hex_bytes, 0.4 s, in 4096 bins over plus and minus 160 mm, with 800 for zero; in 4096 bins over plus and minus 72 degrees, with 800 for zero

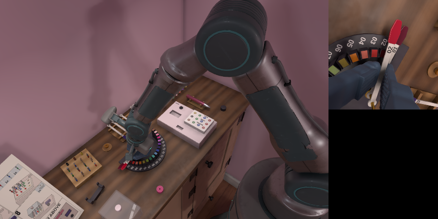R -165 734 462, -25 96 14, -83 -28 48, 7. Camera 768, -4 73 69, 100 6 0

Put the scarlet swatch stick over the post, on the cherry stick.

800800800800800800E1A
